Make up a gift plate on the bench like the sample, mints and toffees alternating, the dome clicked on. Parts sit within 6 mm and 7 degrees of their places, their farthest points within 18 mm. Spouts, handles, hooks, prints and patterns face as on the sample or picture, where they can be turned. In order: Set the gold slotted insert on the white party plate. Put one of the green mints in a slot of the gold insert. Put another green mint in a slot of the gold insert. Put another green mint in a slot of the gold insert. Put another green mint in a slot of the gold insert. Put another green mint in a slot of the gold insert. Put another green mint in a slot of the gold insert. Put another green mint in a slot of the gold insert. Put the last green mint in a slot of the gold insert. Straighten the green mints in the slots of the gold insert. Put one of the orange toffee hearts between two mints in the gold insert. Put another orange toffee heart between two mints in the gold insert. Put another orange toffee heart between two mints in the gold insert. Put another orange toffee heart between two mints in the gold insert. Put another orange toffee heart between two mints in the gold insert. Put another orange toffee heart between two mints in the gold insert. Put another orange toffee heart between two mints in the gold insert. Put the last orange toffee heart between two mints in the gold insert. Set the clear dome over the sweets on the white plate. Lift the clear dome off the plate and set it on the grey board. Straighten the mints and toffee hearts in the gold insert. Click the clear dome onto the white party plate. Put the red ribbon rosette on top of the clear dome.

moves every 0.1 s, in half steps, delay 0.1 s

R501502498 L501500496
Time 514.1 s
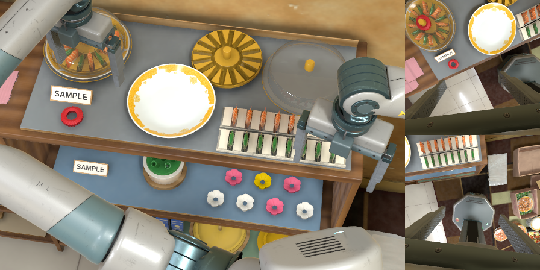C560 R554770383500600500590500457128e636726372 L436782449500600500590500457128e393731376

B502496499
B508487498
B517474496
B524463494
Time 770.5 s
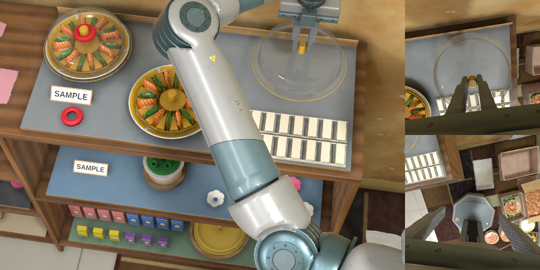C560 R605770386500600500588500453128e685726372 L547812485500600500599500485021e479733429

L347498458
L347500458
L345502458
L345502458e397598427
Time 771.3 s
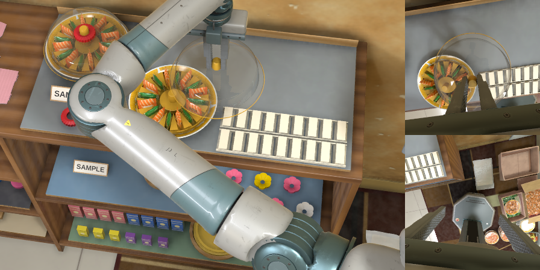C560 R604770386500600500588500453128e685726372 L496811472502600500599499485021e443764403

L385510466499500504500
L418510475
L454506486
L479502493
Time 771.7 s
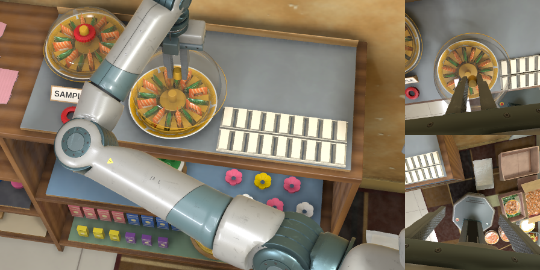C560 R604770386500600500588500453128e685726372 L478812467501600500599499485021e440779398

L493500496
hold
hold
hold
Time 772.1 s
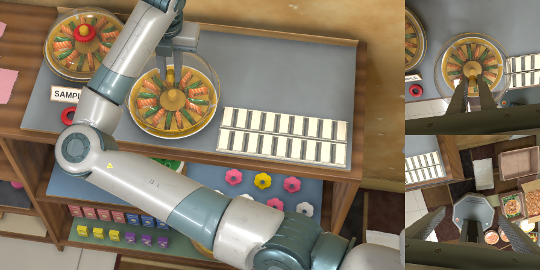C560 R605770386500600500588500453128e685726372 L476812466500600500599500485021e439780397

L499522498
L501544498
L501556498
L501552498
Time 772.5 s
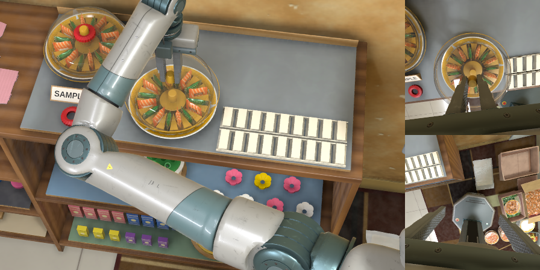C560 R605770386500600500588500453128e685726372 L476817466500600500599500485021e439783396

L499536498
L501522498
L501512498
hold
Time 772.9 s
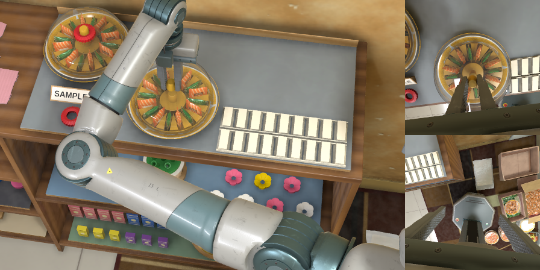C560 R604770386500600500588500453128e685726372 L476823467500600500599500485021e439785395

hold
hold
L501502498
hold
L501506498
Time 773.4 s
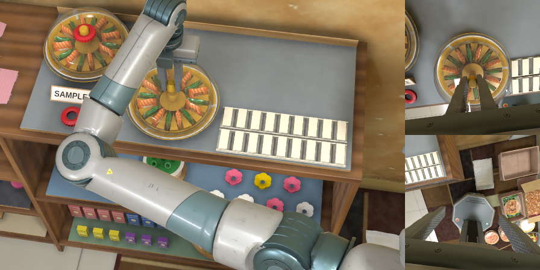C560 R605770386500600500588500453128e685726372 L476823467500600500599500485021e439785395

L501508498
L501510496
L501508496
L501508498
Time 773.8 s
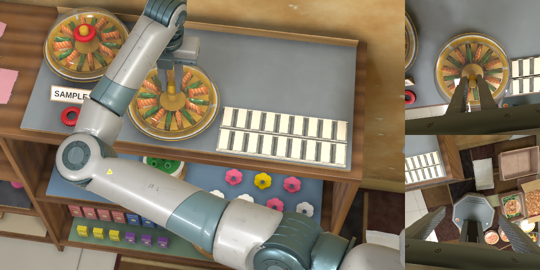C560 R605770386500600500588500453128e685726372 L476825466500600500599500485021e439786395

L501508498
L501510498
L501514498
L501520498
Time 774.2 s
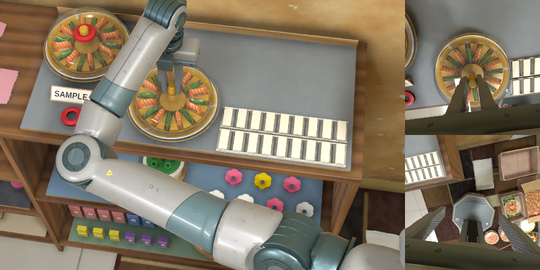C560 R605770386500600500588500453128e685726372 L476825466500600500599500485021e439786395

L499524498
L499530498e496502493
L499534498
hold
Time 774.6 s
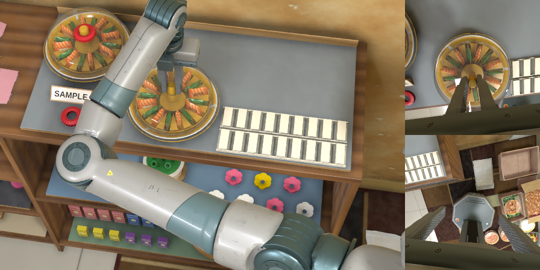C560 R605770386500600500588500453128e685726372 L476825467500600500599500485021e439785395

hold
hold
hold
hold
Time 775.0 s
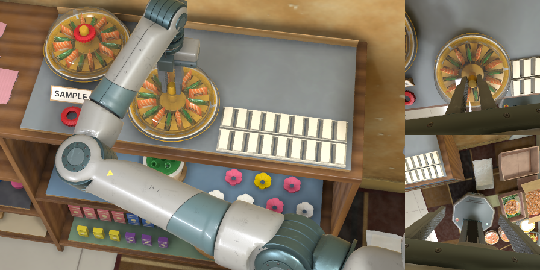C560 R605770386500600500588500453128e685726372 L476825467500600501599501485021e439785395

hold
hold
hold
L501524496
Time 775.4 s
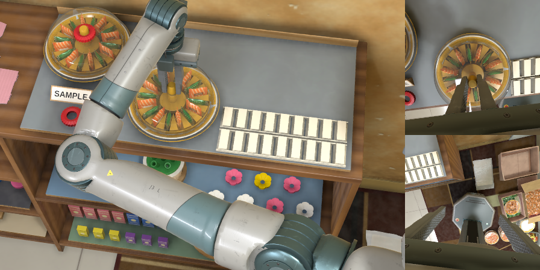C560 R605770386500600500588500453128e685726372 L476825467499600501599501485021e439785395

L501514496
L501510496
L501504496
L501502496
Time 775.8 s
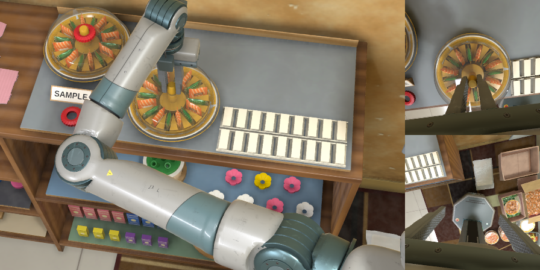C560 R605770386500600500588500453128e685726372 L476825467500600501599501485021e439786395

L501498498
hold
L501496498
hold
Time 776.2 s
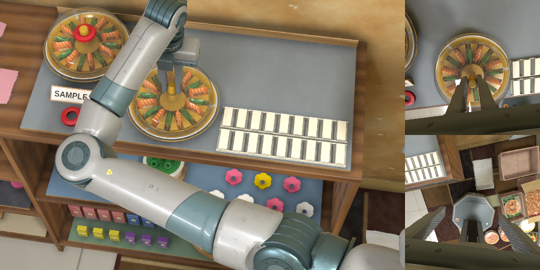C560 R605770386500600500588500453128e685726372 L476825467500600500599500485021e439785395

hold
hold
L501500496
hold
hold
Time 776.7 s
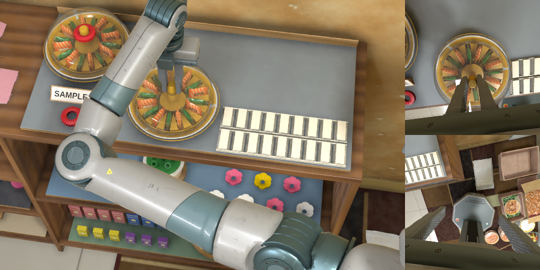C560 R605770386500600500588500453128e685726372 L476825467500600500599500485021e439785395

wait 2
L501502498
L501506498
L501508498
L499512498
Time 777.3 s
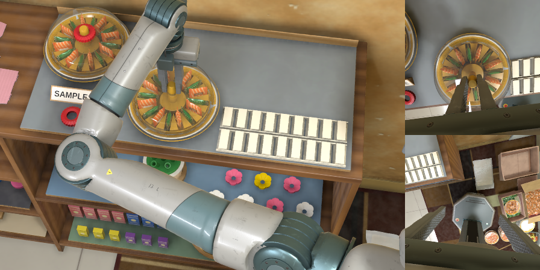C560 R605770386500600500588500453128e685726372 L476825467500600500599500485021e439785395

L499516496
L499522496
L499528498
L499534498
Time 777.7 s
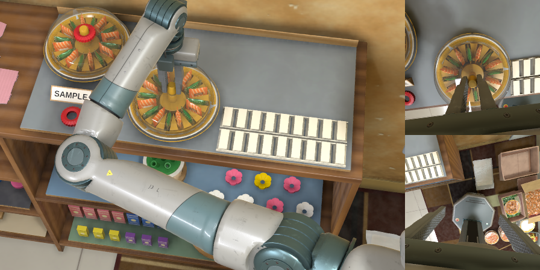C560 R605770386500600500588500453128e685726372 L476825467500600500599500485021e439786395

L499538498
hold
L499540496
hold
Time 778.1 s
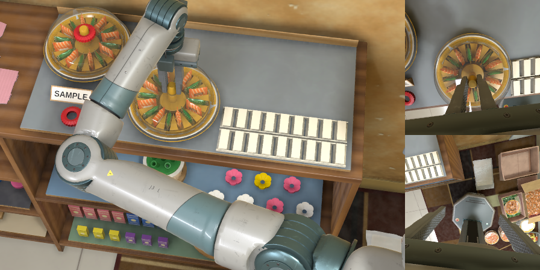C560 R605770386500600500588500453128e685726372 L476826467500600501599501485021e439786395

hold
hold
hold
L499530496
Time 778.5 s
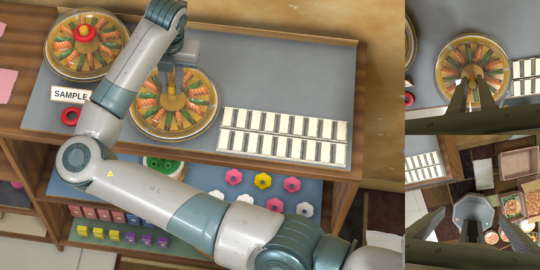C560 R605770386500600500588500453128e685726372 L476826467500600501599501485021e439786395

L499524496
L499516496
L499510496
L499506496
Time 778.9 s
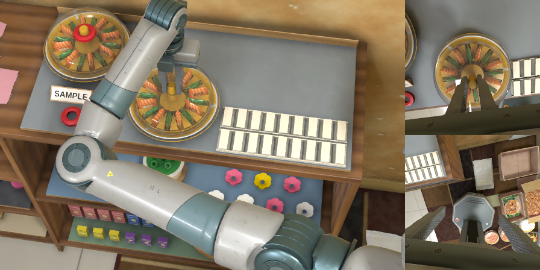C560 R605770386500600500588500453128e685726372 L476826467500600501599500485021e439786395

L501502496
L501500496
L501498496
hold
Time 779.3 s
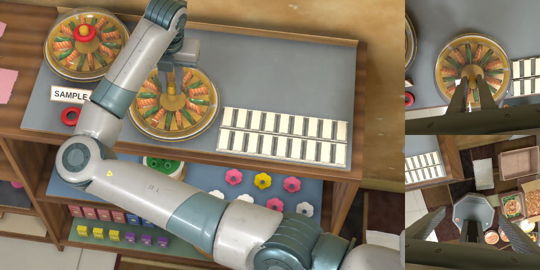C560 R605770386500600500588500453128e685726372 L476826467500600501599500485021e439786395

hold
L501498498
hold
hold
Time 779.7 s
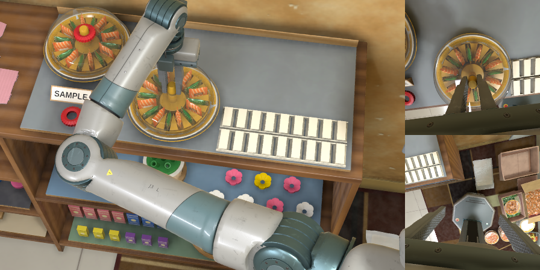C560 R605770386500600500588500453128e685726372 L476825467500600500599500485021e439786395

hold
L499494498
L499488498
L501484498
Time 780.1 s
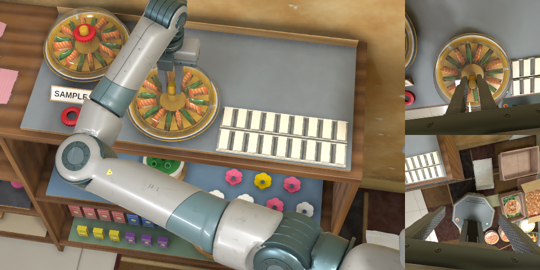C560 R605770386500600500588500453128e685726372 L476825467500600500599500485021e439785395

L501484496
hold
hold
L501504498
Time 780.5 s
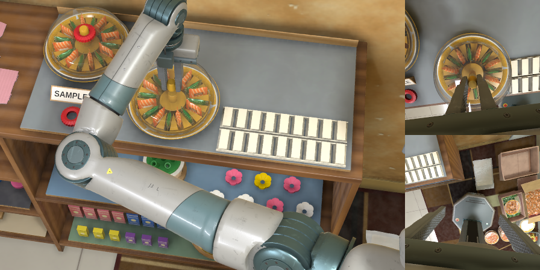C560 R605770386500600500588500453128e685726372 L476823466500600500599500485021e439785395

L501512498
L501516498
L501518498
L499516498
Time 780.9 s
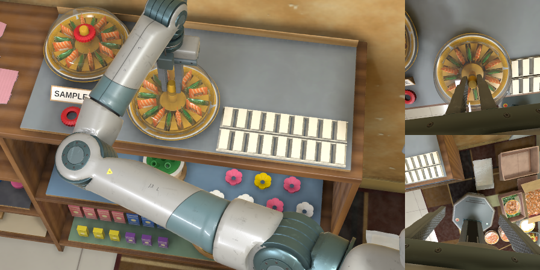C560 R605770386500600500588500453128e685726372 L476825467500600500599500485021e439785395

L499514498
L499514498
L501518496
L501524496
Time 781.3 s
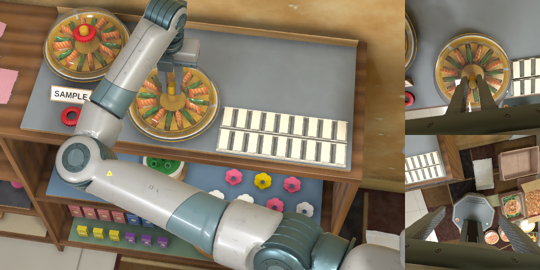C560 R605770386500600500588500453128e685726372 L476826467500600501599500485021e439786395

L501532496
L499538496
L499542496
L499544496
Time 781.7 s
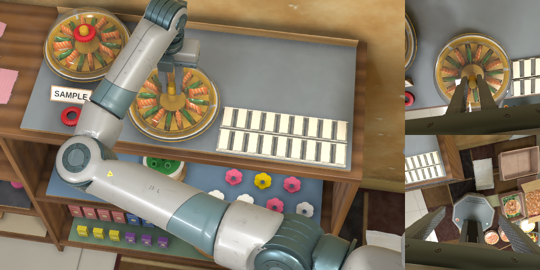C560 R605770386500600500588500453128e685726372 L476826467500600501599501485021e439786395

L499546496
hold
hold
hold
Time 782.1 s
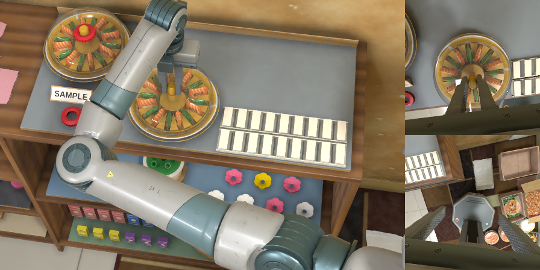C560 R605770386500600500588500453128e685726372 L476826467500600501599501485021e439786395

L499536496
L499528496
L501520496
L501512496
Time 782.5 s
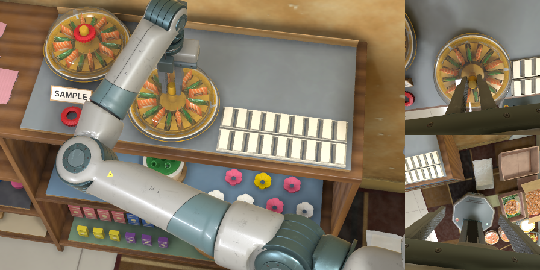C560 R605770386500600500588500453128e685726372 L476826467500600501599500485021e439786395

L501508498
L501502498
L501500498
L501498496
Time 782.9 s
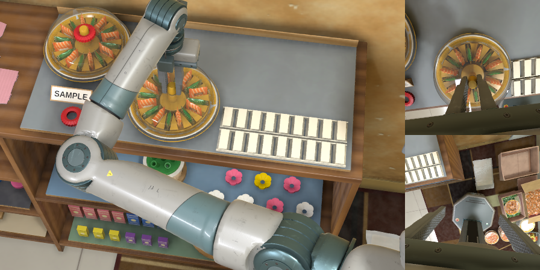C560 R605770386500600500588500453128e685726372 L476826467500600500599500485021e439787395

hold
L501496496
hold
hold
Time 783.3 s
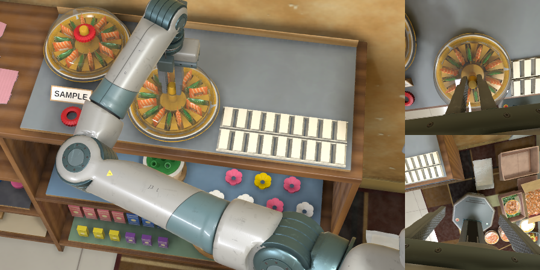C560 R605770386500600500588500453128e685726372 L476826467500600500599500485021e439787395

hold
hold
hold
hold
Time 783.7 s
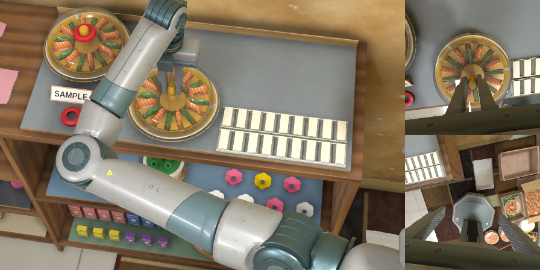C560 R605770386500600500588500453128e685726372 L476826467500600500599500485021e439786395

hold
hold
hold
hold
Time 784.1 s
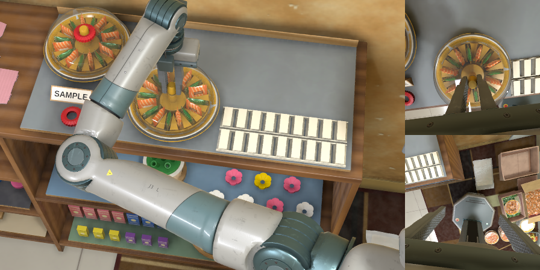C560 R605770386500600500588500453128e685726372 L476826467500600500599500485021e439786395

hold
hold
hold
hold
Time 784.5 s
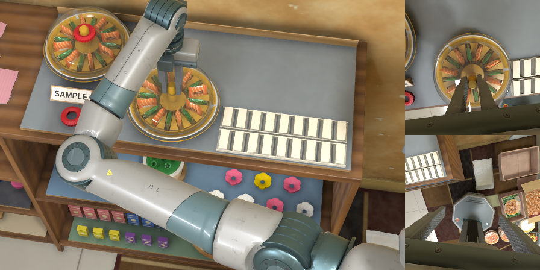C560 R605770386500600500588500453128e685726372 L476826467500600500599500485021e439786395

hold
hold
hold
hold
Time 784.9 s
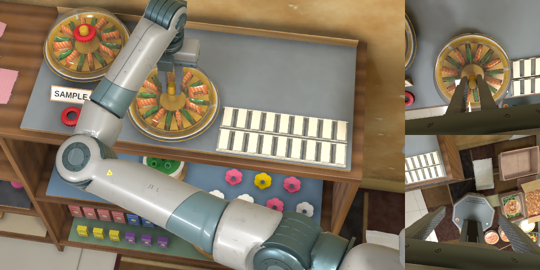C560 R605770386500600500588500453128e685726372 L476826467500600500599500485021e439786395

hold
hold
hold
hold
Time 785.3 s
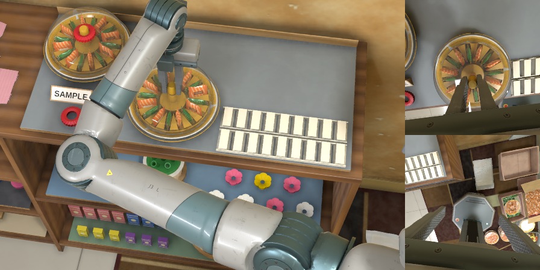C560 R605770386500600500588500453128e685726372 L476826467500600500599500485021e439786395

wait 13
L501500498
hold
hold
hold
hold
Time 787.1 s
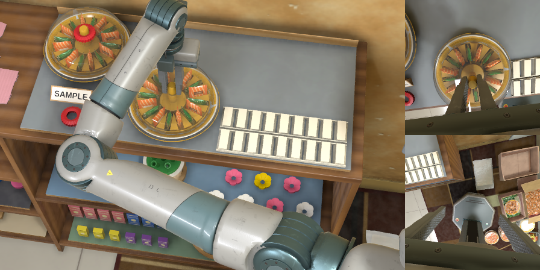C560 R605770386500600500588500453128e685726372 L476826467500600500599500485021e439786395

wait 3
L499500496500500500510
L499500496500500500508
hold
hold
L501492498
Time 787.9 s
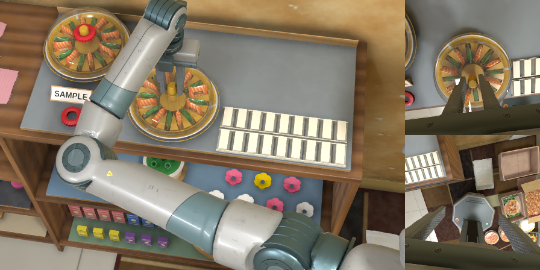C560 R605770386500600500588500453128e685726372 L476826467500600500599500485029e439787395

L501480498
L501474498
L501480498
hold
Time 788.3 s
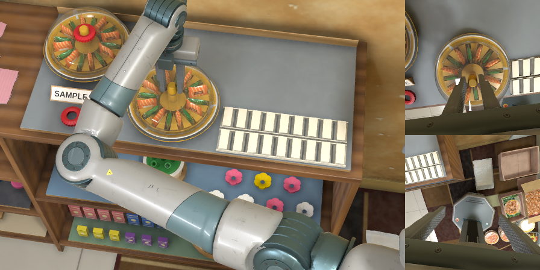C560 R605770386500600500588500453128e685726372 L476824467500600500599500485029e439786395

hold
hold
hold
hold
